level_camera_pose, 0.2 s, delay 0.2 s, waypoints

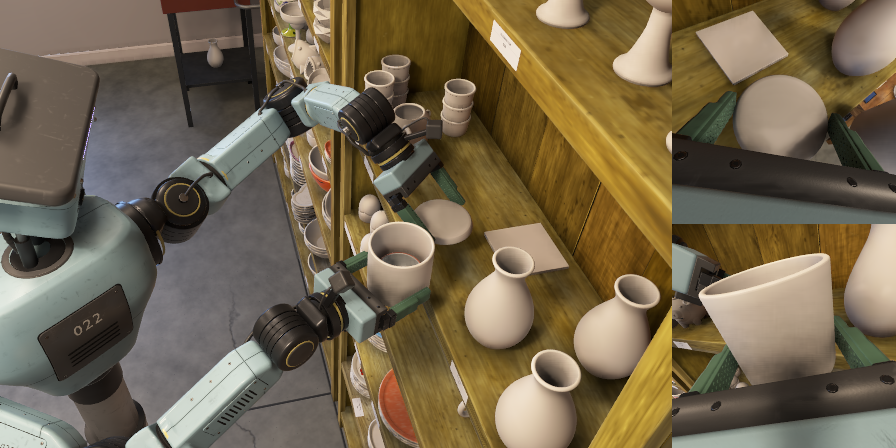R 98 728 644, 79 7 61, 61 1 -79, 96. L 178 718 760, 61 67 -42, -56 -1 -83, 100. Camera 2237, 0 69 72, 100 0 0
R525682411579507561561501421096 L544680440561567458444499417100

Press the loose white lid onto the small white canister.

R524682411579506561561501421086 L532663444561567459445499416091
